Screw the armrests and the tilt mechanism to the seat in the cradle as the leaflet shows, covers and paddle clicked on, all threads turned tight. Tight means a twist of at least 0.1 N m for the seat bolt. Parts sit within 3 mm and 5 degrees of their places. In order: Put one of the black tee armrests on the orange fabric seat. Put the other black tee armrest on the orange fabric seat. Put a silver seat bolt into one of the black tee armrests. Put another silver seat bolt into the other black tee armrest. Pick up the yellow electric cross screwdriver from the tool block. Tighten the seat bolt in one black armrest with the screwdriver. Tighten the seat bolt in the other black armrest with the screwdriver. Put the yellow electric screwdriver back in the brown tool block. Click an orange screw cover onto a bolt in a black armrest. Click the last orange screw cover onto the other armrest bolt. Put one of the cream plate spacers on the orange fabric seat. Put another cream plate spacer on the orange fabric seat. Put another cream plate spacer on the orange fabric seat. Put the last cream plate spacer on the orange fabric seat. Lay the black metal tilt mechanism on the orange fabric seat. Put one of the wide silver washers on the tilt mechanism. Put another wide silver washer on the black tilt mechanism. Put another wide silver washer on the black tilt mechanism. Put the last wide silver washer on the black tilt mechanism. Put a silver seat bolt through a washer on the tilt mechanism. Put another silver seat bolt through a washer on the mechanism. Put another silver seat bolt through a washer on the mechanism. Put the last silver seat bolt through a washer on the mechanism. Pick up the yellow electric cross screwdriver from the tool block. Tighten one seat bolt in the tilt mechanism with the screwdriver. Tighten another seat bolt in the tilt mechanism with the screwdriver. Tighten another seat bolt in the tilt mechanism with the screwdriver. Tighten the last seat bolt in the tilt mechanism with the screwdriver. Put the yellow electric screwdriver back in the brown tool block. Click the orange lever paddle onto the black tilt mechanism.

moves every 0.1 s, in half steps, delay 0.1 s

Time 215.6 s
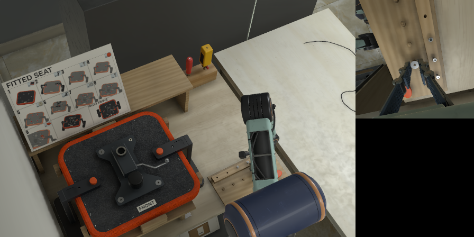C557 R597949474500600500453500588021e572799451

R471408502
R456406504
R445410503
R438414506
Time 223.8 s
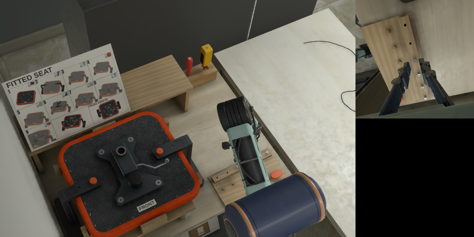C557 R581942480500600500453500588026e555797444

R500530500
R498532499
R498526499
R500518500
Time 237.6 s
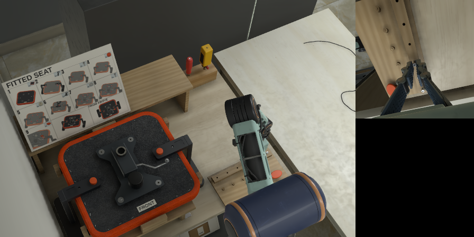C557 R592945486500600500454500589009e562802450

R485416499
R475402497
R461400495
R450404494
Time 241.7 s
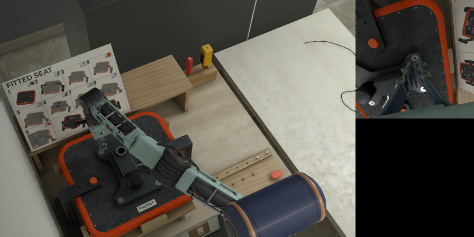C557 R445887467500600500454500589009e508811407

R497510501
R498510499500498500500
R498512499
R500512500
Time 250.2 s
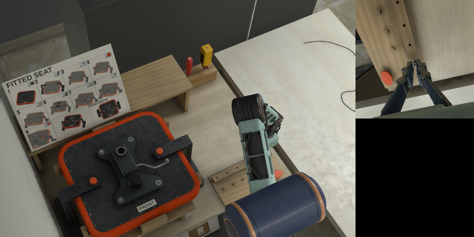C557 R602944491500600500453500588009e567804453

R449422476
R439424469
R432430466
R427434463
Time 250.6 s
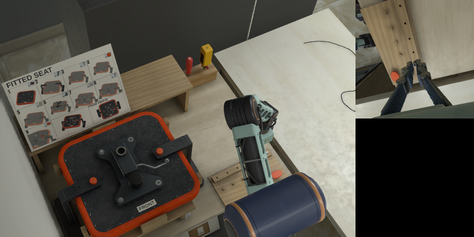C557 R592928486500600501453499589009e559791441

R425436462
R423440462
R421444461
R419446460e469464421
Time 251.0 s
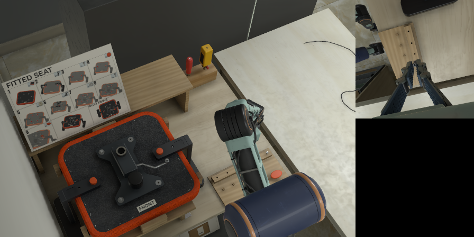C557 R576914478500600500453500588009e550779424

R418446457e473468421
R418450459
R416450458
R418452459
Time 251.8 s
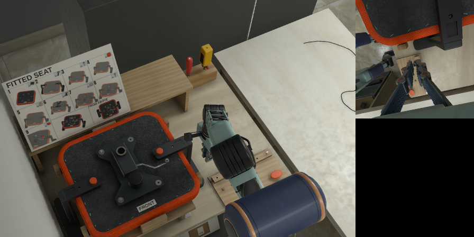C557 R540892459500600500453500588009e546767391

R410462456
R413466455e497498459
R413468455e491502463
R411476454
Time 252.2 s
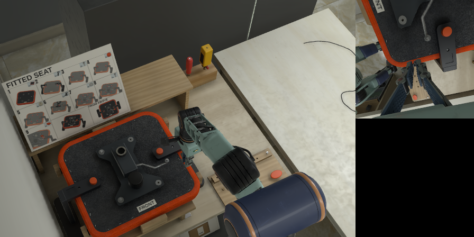C557 R521883449501600500453500588009e547765381

R415486456
R428504464
R445518472
R467528485
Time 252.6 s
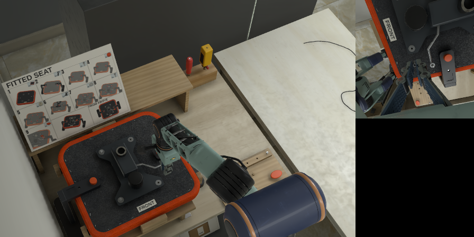C557 R503880439501600500453501588009e542767375

R487528494
R498518499
hold
hold
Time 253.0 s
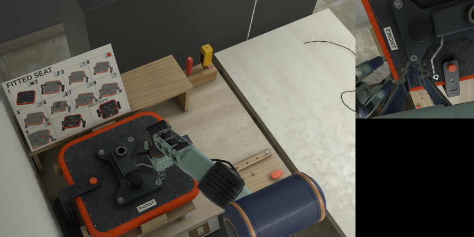C557 R499886437500600499453501588009e538769374

hold
R498502499
R499506497
R499510497
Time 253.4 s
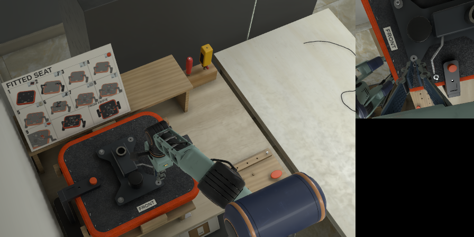C557 R499886437500600499453501588009e538769374

R499512497
R496512498
R496510498
R499510497
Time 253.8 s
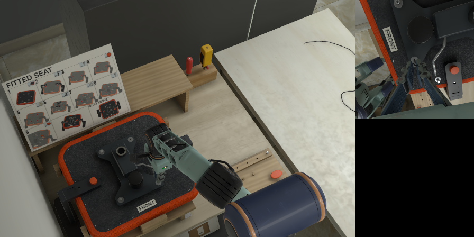C557 R498888436500600499453501589009e537770374

R501510498
R500512500
R500512500
R500512500
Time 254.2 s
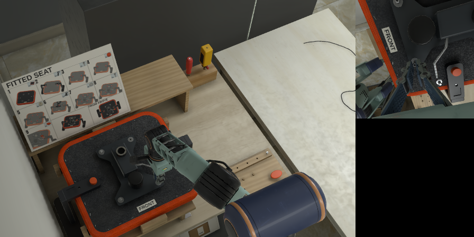C557 R498891436500600499453501588009e536771375

R500510500
R500510500
R500512500
R500512500
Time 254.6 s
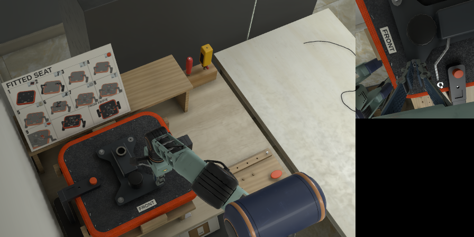C557 R498893436500600499453501588009e534772375

R500510500
hold
hold
hold
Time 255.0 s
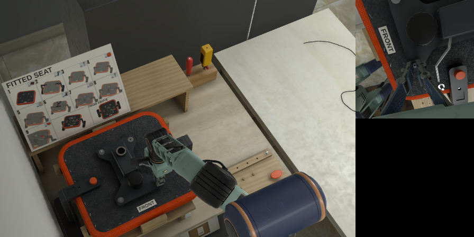C557 R498895436500600499453501588009e533772376

hold
R498500499500500500516
hold
hold
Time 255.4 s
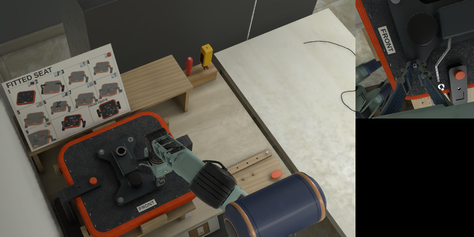C557 R498895436500600500453500588016e533772376

hold
hold
R502500501
hold
hold
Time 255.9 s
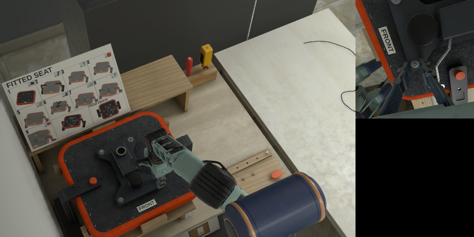C557 R498895436500600500453500588026e533772376

hold
R504474502
R511448505
R532438517
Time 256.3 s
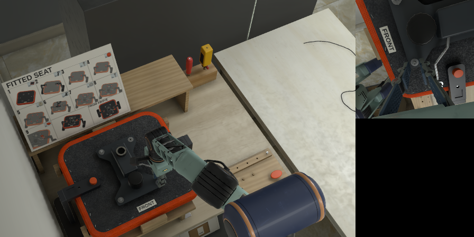C557 R499891436500600500453500588026e535771375

R557444529e548474505
R580460542e547476513
R592478548e541480521
R596496550e529488527
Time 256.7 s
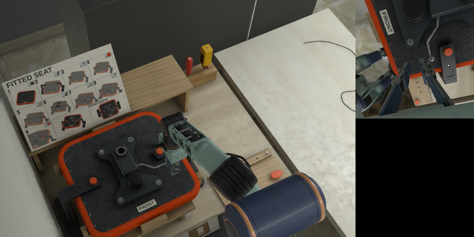C557 R513881444500600500453500588026e545765377

R596508550
R598516550
R595520551
R594526549
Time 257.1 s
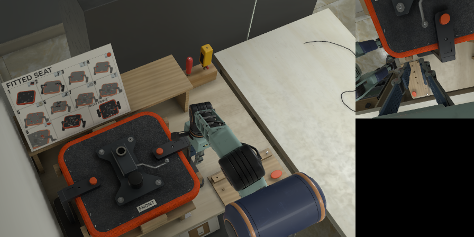C557 R534883455499600499453500588026e551764384

R594528549
R594532549
R591536547
R592538548e490524568
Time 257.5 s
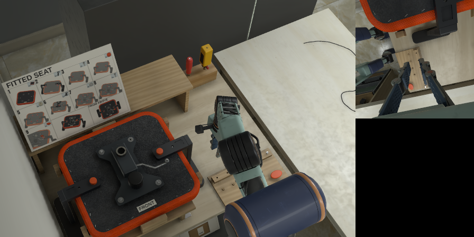C557 R554889466500600499453501588026e550766395

R592540548
R589544546
R589548546
R585548544
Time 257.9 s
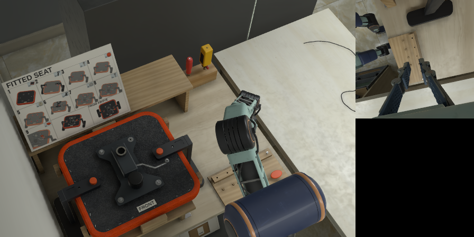C557 R574899476500600499453501588026e550772412

R584550542
R584556542
R582560543
R578562541e537556572
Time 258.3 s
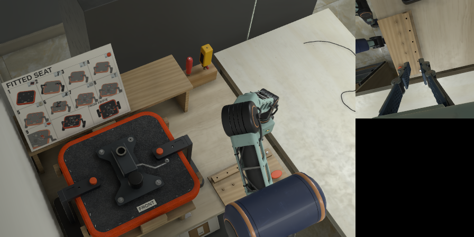C557 R592911486500600499453501589026e556781430

R575568538
R568576534
R560580533
R544580523
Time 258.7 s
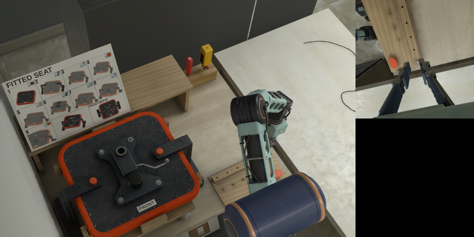C557 R608927494500600499453501589026e565794446

R528576515
R514558509
R504538502
R500518500
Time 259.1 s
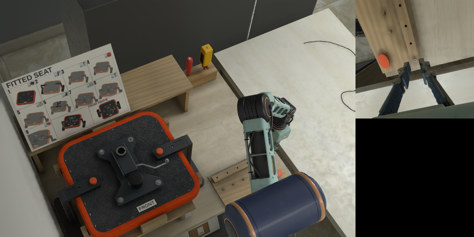C557 R614941497500600499453501589026e572806455

R500506500500500500500
R499500502
hold
hold
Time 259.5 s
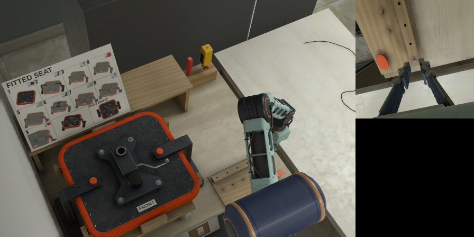C557 R614943497500600499453501588026e573808456

hold
R500516500
R500530500
R500532500
R500524500
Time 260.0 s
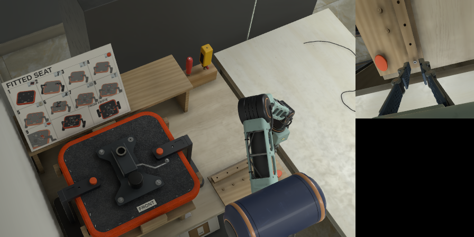C557 R614946497500600499454501589026e574810457

R501516498
R500510500
hold
hold
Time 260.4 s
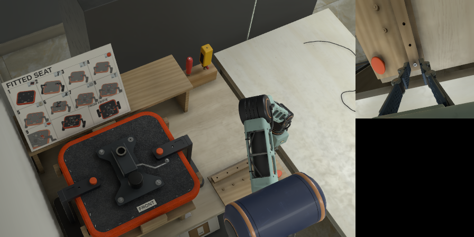C557 R614950497500600499453501589026e575813458

hold
R500500500500500500474
hold
hold
hold
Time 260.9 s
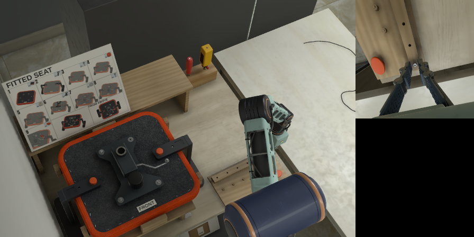C557 R614950497500600499453501589013e575813458

hold
hold
hold
hold
R500486500
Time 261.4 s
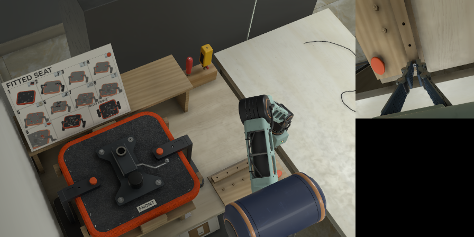C557 R614950497500600499453501589010e575813458

R498468499e489480490
R494448499e482466483
R487438499e478458476
R472422498e467448467
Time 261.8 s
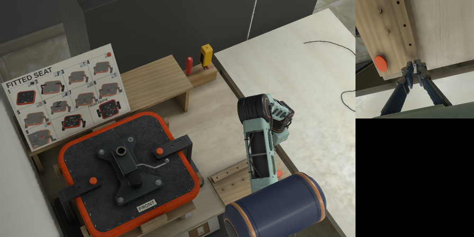C557 R613943497500600500453500589009e573808456

R455410497e454442456
R441412494e448442451
R431420492e447448449
R422426492
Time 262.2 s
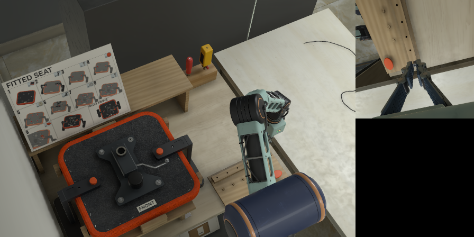C557 R604925496500600500453500588009e564796447

R415430493
R411436491
R409440492
R409446491
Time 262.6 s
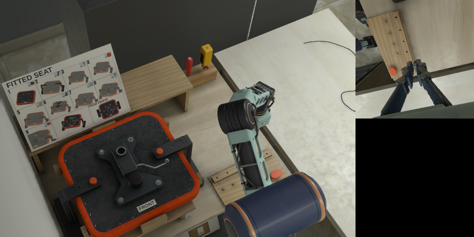C557 R586909494500600500453500588009e553786434

R407448492
R403450490500500500500
R401454489e464488450
R400454491e466492455
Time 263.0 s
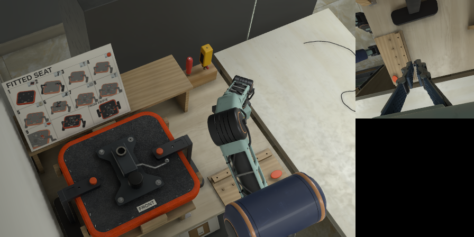C557 R565898492500600500453500588009e545780422

R399456490e470494460
R399460490
R397464489
R399466490
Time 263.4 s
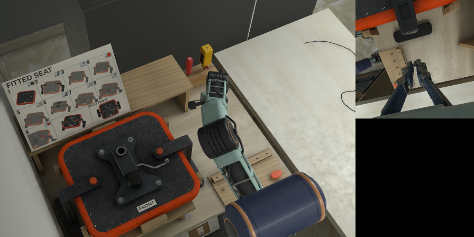C557 R543888489500600500453500589009e538778412

R396468491
R394470490
R397474489
R397478489e467520486
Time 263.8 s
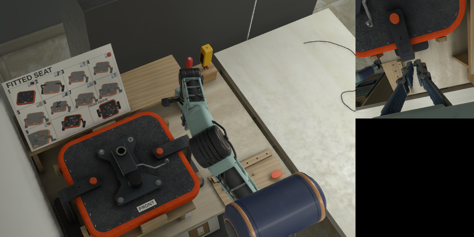C557 R521881487501600500454501589009e533780406

R395480488e465526490
R391484487e467530495
R393490487e466534502
R394500490
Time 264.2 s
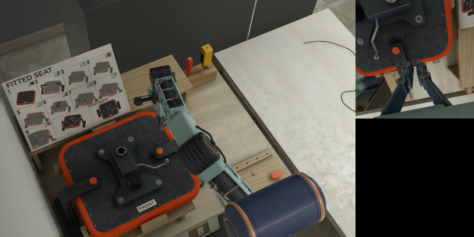C557 R497876484501600500454501589009e525786404

R399512490
R417530489
R441542494
R468540498
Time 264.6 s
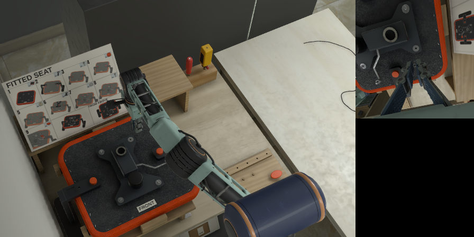C557 R476878481501600499454501589010e517795407

R489532499
R498518499
R500506500
hold
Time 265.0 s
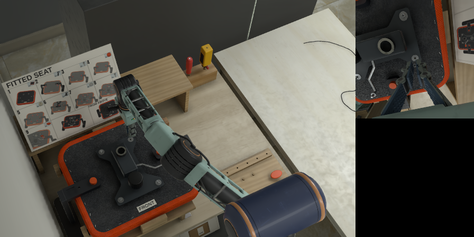C557 R471885481500600500454500589010e515799408

hold
R500502500
R497508501
R497512501
R497512501
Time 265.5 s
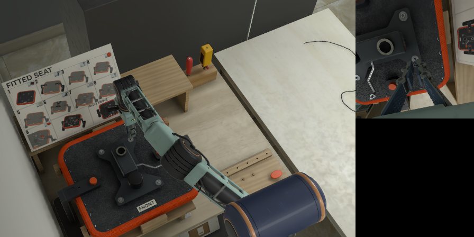C557 R471887481500600500454500589010e515799408

R498512499
R498512499
R498510499
R500510500
